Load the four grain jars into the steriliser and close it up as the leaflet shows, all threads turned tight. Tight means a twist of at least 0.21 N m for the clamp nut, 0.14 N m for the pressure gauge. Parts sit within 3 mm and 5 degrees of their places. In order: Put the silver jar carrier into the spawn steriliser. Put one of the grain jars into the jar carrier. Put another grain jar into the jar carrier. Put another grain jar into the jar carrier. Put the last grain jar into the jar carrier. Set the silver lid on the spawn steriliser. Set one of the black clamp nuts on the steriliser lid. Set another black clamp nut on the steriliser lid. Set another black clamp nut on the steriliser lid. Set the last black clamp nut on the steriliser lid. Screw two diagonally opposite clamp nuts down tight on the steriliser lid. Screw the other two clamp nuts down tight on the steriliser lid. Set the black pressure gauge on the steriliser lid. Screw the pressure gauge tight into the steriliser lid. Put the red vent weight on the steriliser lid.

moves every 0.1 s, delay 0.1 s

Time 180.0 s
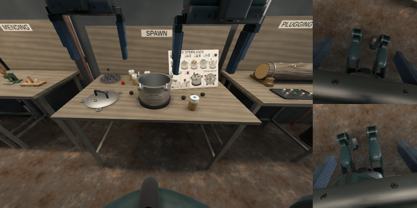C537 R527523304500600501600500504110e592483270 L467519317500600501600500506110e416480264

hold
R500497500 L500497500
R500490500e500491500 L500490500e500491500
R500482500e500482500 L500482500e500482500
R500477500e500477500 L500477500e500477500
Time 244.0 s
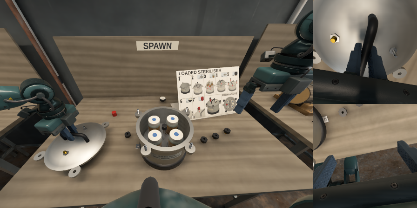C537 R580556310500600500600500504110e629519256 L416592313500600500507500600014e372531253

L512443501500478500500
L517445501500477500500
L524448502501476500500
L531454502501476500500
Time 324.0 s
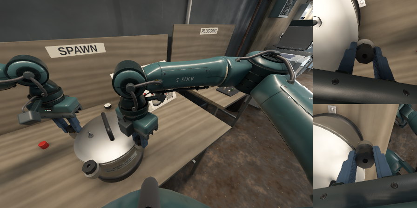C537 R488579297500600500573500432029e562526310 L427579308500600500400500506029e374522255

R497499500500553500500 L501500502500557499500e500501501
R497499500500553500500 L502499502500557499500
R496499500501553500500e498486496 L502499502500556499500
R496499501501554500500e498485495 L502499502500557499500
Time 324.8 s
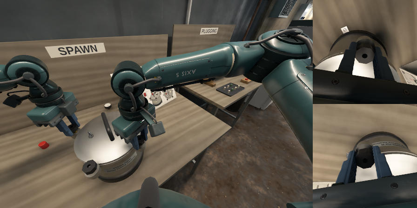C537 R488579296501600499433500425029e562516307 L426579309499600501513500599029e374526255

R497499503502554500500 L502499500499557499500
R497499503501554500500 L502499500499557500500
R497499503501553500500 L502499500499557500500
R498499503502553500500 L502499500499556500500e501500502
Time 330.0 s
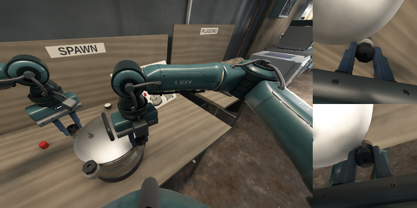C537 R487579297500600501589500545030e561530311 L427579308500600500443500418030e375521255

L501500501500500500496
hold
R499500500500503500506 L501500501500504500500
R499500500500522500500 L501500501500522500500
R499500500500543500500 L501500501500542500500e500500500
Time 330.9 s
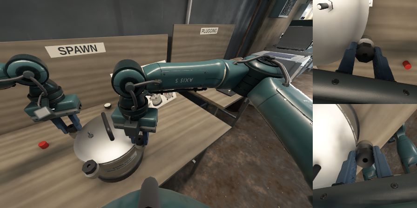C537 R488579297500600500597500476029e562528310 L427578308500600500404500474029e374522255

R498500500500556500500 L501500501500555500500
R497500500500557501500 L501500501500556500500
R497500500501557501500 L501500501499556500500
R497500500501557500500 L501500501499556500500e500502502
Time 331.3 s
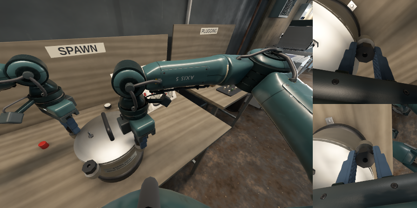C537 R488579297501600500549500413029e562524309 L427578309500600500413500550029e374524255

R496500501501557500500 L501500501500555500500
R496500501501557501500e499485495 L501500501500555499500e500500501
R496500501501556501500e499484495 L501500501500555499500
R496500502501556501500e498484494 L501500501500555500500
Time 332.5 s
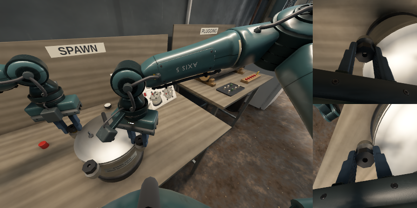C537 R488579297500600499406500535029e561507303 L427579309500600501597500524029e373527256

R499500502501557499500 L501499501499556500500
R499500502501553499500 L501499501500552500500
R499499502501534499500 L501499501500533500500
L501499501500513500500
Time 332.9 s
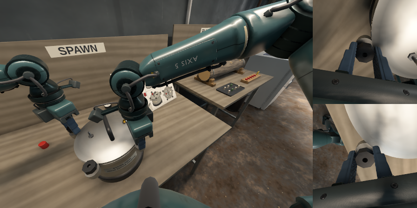C537 R487579297500600500459500591029e559500299 L427579309500600500586500449029e373528256

R500499501500503500500
hold
R499499501500501500512 L501499501500500500512
hold
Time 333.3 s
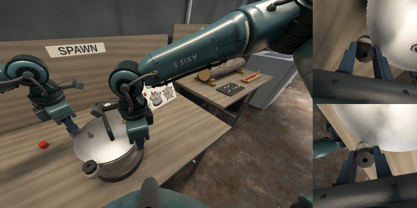C537 R488579297500600500470500595029e559499298 L427579309500600500580500440029e373528256

R500500500500500500500
hold
R500500500500496500500 L500501499500497500500
R500500500500478500500 L500501500500479500500
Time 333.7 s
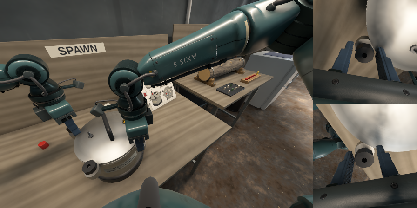C537 R487579297500600500471500596041e558499298 L427578309500600500580500440041e373528256

R500500500500458500500 L500500500500459500500e500497499
R501501501500449500500 L500500500500448500500
R501500500500447500500 L500500500500446500500
R500500499500446500500e503513507 L500500500500446500500e500497499
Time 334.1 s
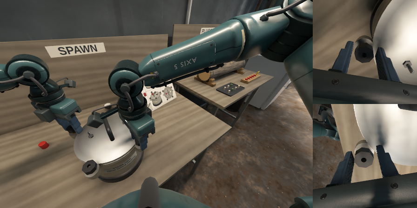C537 R487579297500600501428500570041e560503301 L427578309500600500599500485041e374527256

R500500500500445500500 L500500500500446500500
R500500501500446500500 L500500500501446500500
R500500501499446500500 L500500500500446500500e499498498
R500500500499447500500 L500500500500446500500
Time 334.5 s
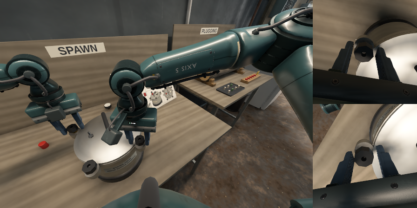C537 R487579297500600501400500498041e561510304 L427578309500600500580500559041e374526256

R500500500500447500500 L500500500500446500500e501495499
R500500500500446500500 L500500500501446500500
R500500500500445500500 L500500500501446500500
R500500500500446500500e501510504 L500500500500447500500
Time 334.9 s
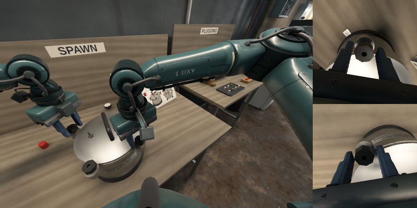C537 R487578297500600501430501428041e562516307 L427578309500600500515500599041e374525256

R500500500500446500500 L500500500500446500500
R500500500499447500500 L500500500500446500500e501495499
R500501500499447500500 L500500500500446500500
R500500500500446500500 L500499500500446500500
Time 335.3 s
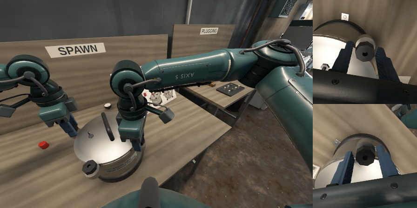C537 R487579297500600500501500400041e562521308 L427579309500600500441500580041e374524256

R500500500500446500500 L500500500500447500500
R500500500500446500500e499508502 L500500500501446500500e501495498
R500500500499446500500 L500500500500446500500
R500500500499446500500 L500500500500446500500
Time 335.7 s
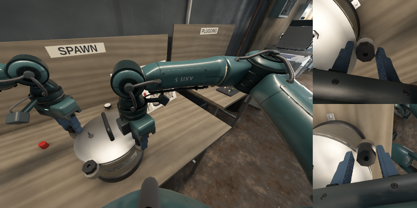C537 R487579297500600501572500430041e562525310 L427579309500600500401500515041e374523255

R500500500500446500500 L500500500500446500500
R500500500500446500500 L500500500500446501500e501494499
R500500499500449500500 L500500500500450500500
R500500500500468500500 L500500500500468500500
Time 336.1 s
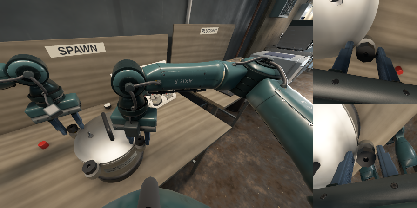C537 R487579297500600500600500501041e561529310 L427578309500600500420500441041e375521255

R500501500500488500500 L500500500500488500500
hold
R500500500500500500496 L500500500500500500496
hold
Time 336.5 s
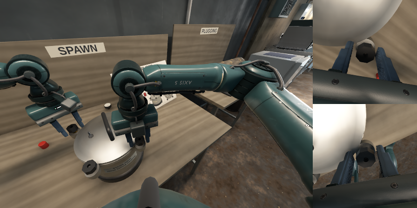C537 R487579297500600501595500530041e561531311 L427578309500600500440500420041e375521255

R500500500500500500496 L500500500500500500496
hold
R500500500500501500496 L500500500500500500496
hold
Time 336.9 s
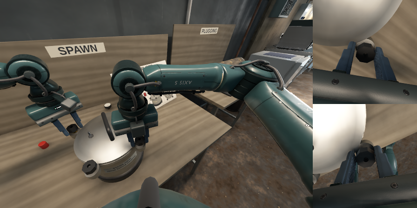C537 R487579297500600501595500530033e561531311 L427578309500600500440500420034e375521255

R499500500500500500496 L501500501500500500496
hold
R499500500500503500496e500494499 L501500501501504500496
R499500500500522500500e500493499 L501500501500522500500
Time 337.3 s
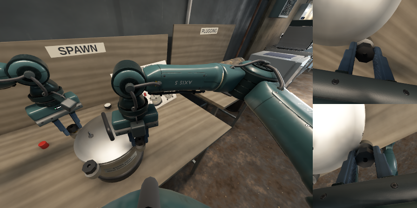C537 R488579297500600501596500530029e561531311 L427578308500600500440499420029e375521255

R499500500500542500500 L501500501500542500500
R499500500500553500500 L501500501500553499500
R498500500500555500500 L501500501500555499500e500502500
R498500500500555500500 L501500501500555500500
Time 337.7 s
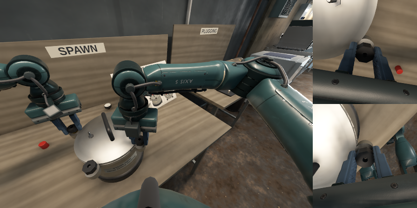C537 R488579297500600500598500481029e562528310 L427579308500600500409500458029e374522255

R498500500500555500500 L501500501500555500500
R498500500501555500500 L501500501500555500500
R497499500501555500500e498486497 L501500501499555500500e500501502
R497499500501555500500 L501500501499555500500
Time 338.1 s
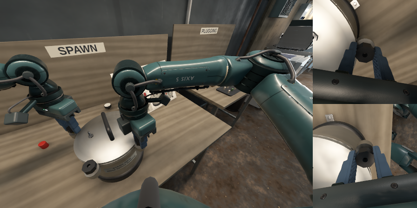C537 R488579297500600500556500417029e562525309 L427578308500600500406499535029e374523255

R497499501501555501500 L501500501500555499500
R497499501501555501500 L502500501500555499500
R497499501501555501500 L502499501500555499500e501500501
R497499502501555501500 L502499501499555499500
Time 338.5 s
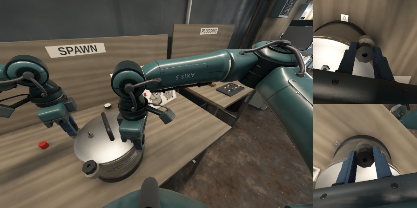C537 R488579297501600500480500402029e562520308 L427579308499600500459499591029e374525256

R497499502501555501500 L502499501499555500500
R497499502502556500500e497482493 L502499501499555500500
R497499502502555500500 L502499501499554499500
R497499502501555500500 L501499500499555499500e500500500
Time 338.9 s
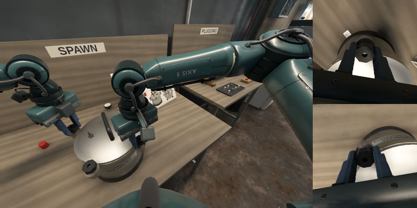C537 R488579296501600499417500445029e562514306 L427578309499600500535500594029e374526256

R498499502501555500500 L501499500499555499500
R498499502501555500500 L501499500500555500500
R498499503501555500500 L501499500500555500500
R498499502501555499500 L501499500499555500500e500500501
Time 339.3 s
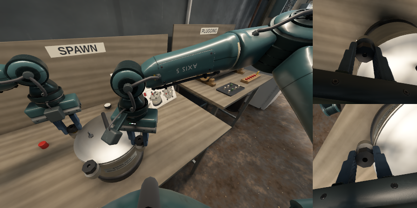C537 R488579296500600499402500520029e561508303 L427579309500600500591500541029e373527256

R499499502501555499500 L501499500499554500500
R499499502501555499500 L501499500499554500500
R499499502501552499500 L501499500499551500500
R499499502501534500500 L501499500500533500500
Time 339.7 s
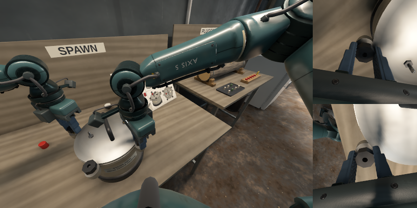C537 R488579297500600500445500584029e560502300 L427579309500600500594500465029e373528256

hold
R499499501501503500500 L501499500500502500500
Le501496500
hold
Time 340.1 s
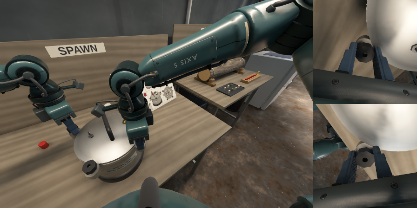C537 R488579297500600500472500596029e559499298 L427579309500600500579500439029e373529256

hold
R499499501500500500512 L501499500500500500512
hold
hold
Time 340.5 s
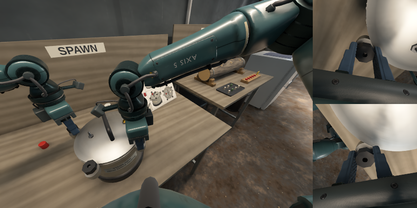C537 R487579297500600500472500596032e559499298 L427579309500600500579500439031e373528256

hold
R500500500501497500500 L500500500500496500500
R500500500500478500500 L500500500500478500500
R500500500500458500500 L500500500500458500500
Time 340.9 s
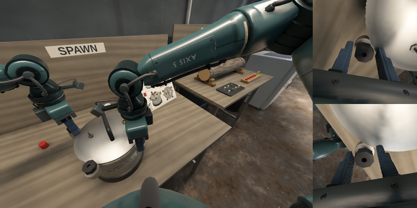C537 R487579297500600500471500596041e558499298 L427578309500600500580500440041e373528256

R501500501500449500500 L500500501500448500500e500497499
R501500500500447500500 L500500500500446500500
R500500500499446500500 L500500500500446500500
R499500500499446500500 L499500500500446500500e500497499
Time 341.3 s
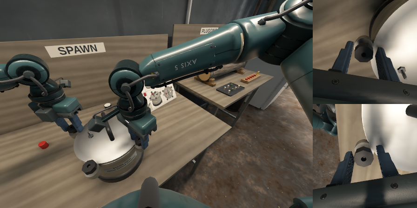C537 R487579297500600501418500557041e560505302 L427578309500600500600500504041e374527256

R500500500500446501500 L500500500501446500500
R500500499500446501500 L500500500501446500500
R500500500500446500500e501511505 L500501500500446500500e500497499
R500500501500446500500 L500500500500446500500
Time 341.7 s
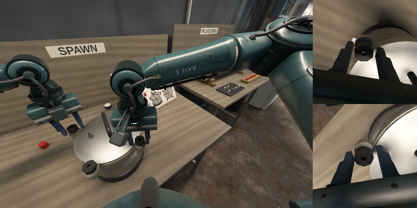C537 R487579297500600500402500482041e562512305 L427579309500600500568500573041e374526256

R500500500500446500500 L500499500500446500500
R500500500500446500500 L500500500500446500500e500497498
R500500500500446500500 L500500500501446500500
R500500500500446500500 L500500500501446500500
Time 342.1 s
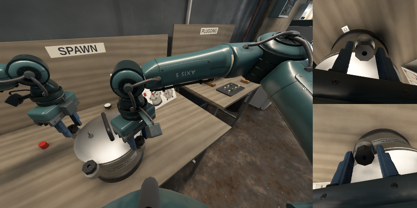C537 R487579297500600501444500417041e562517307 L427579309500600500496500600041e374525256

R500500500500446500500e500509503 L500500500500446500500e500496499
R500501500500446500500 L500500500500446500500
R500500500499446500500 L500499500500447500500
R500500500499447499500 L500500500500447500500
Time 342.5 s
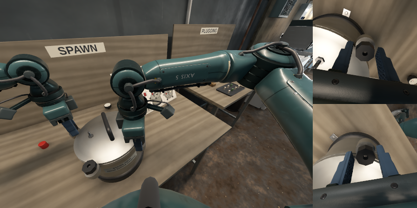C537 R487579297500600501519501402041e562522309 L427578309500600500426500567041e374523255

R500500501500446500500 L500500500500446500500e501495499
R500500500500446500500 L500500500500446500500
R501500500500446500500 L500500500501446500500
R500500500500447500500e499506501 L500501500500446500500
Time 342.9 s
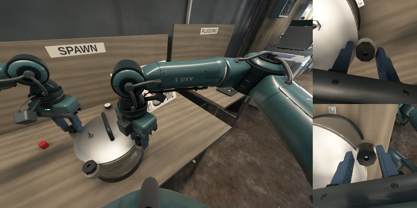C537 R487579297500600500583500444041e562527310 L427578309500600500400500496041e374522255

R500500500500447500500 L500500500500446500500e502494499
R500500500499450500500 L500499500500450501500
R500500500499467500500 L500499500500468501500
R500500500500487500500 L500501500500488500500
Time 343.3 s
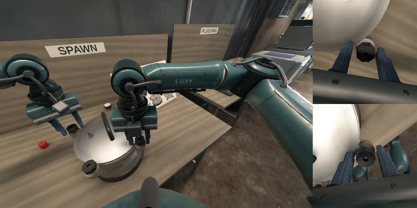C537 R487578297500600500599500517041e561530311 L427578309500600500431500428041e375520255

hold
R500500500500500500496 L500500500500500500496
hold
R500500500500501500496
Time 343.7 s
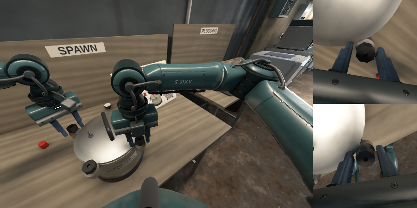C537 R487578297500600500596500528037e561530311 L427578309500600500439500421041e375520255

hold
R500500500500500500496
L500500500500500500496
R499500500500500500496
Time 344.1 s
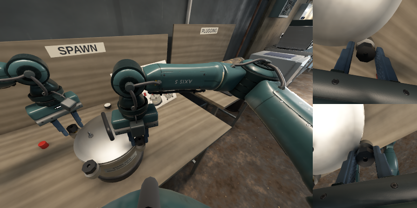C537 R487578297500600500596500527030e561530311 L427578309500600500439500421037e375520255

L500500500500500500496
hold
R499500500500500500506 L501500501500500499496
hold
L501500501501500500496
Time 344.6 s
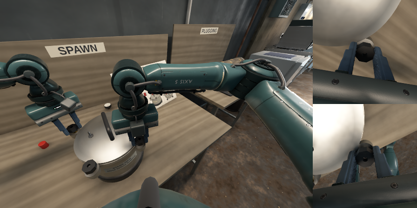C537 R488578297500600500596500528029e561530311 L427578308500600500439500421029e375520255

R499500500500504500500 L501500501501504500500
R499500500500522500500 L501500501500521500500
R499500500500543500500 L501500501500541500500
R499500500500553500500 L501500501500551499500e499502500
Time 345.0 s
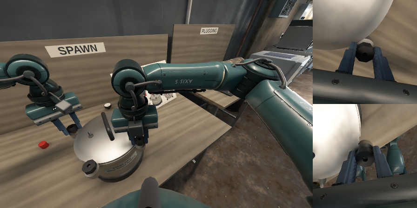C537 R488578297500600500600500507029e561530311 L427578308499600500425500434029e375521255

R498500500501556500500 L501500501500554499500
R498500500501557500500 L501500501500554500500
R498500500500556500500 L501500501500554500500
R498500500500556500500 L501500501500554500500e501501502
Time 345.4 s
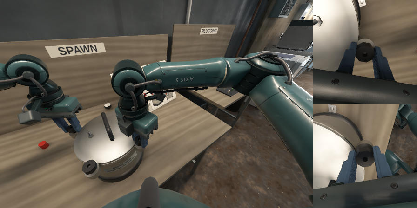C537 R488579297500600500574500433029e562526310 L427578308500600500400500504029e374523255

R497500500500557500500 L501500501499554500500
R497500500501557500500 L501500501499554500500
R497500501501556501500e500486496 L501500501500554500500
R497500501501556501500 L502500501500554499500
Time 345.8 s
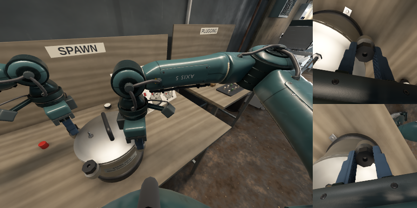C537 R488579297501600500503500400029e562522309 L427578308499600500431499573029e374524255

R497500501501556501500 L502500501500554499500e500500500
R497500502501557501500 L502500501499555499500
R497500502501557500500 L502500501499555499500
R497500502501556500500 L502500501499554499500
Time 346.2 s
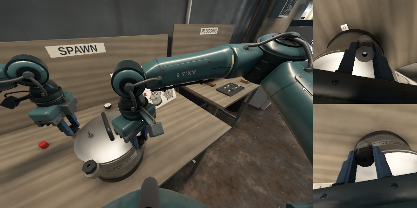C537 R488579297500600499430500428029e562517307 L427579309499600500502500600029e374525256

R497500502502557500500 L502500501499554499500e500501501
R497500502502556500500 L501500501499553499500
R498500502501555500500 L501500500499553500500
R498500502501549500500e496483492 L501499500500547500500
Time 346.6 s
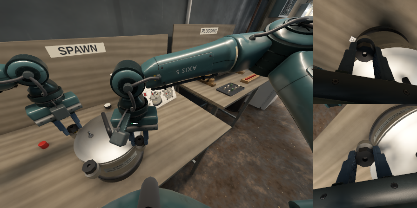C537 R488579297500600500400500501029e562512305 L427578309500600500571500571029e374526256

R498500502501541500500 L501499500500540500500
R499500502501533500500 L501499500500533500500
R499500502501528500500 L501499500499528500500e501497501
R499500502501524500500 L501499501499524500500
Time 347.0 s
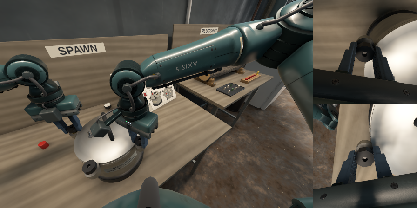C537 R488579297500600500415500552030e561506302 L427579309500600500597500524030e373528256

R498500501500521500500 L501499501500521500500
R498500501500514500506 L501500501501513500500
L501500500500506500506
hold
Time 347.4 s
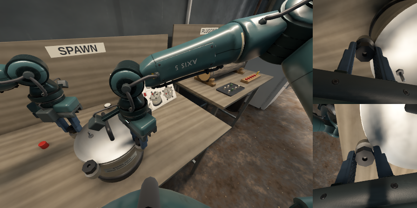C537 R488579297501600500429500570031e560504301 L427578309499600500600501502031e373527256

hold
hold
hold
R498500501500501501513 L501500501500501499513
hold
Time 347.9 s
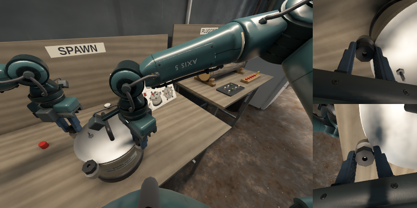C537 R488579297501600500429500570031e560504301 L427578309499600500600501501031e374527256

L500500500500500500500
hold
R499500501
hold
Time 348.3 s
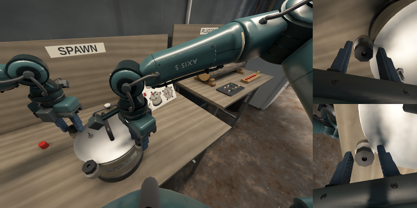C537 R487579297500600500429500571044e560504301 L427578309500600500600500501044e374527256

hold
R500486500 L500487500500498500500
R503472501 L499474502501493500504
R518464502 L499472509503478499500
R535466504 L498480517505464497503
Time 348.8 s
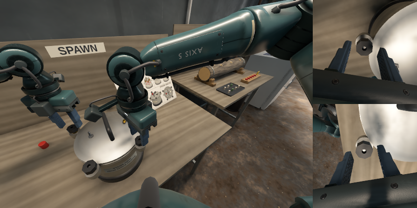C537 R489571297500600500430500571044e562502300 L427571309500600501600500509048e374526256

R549474506 L497493527506457496500e504493504
R556484508 L495504535506455496500e505494508
R560492508 L494514541506454495500e506498513
R561496508 L494520544505455493506e507502516
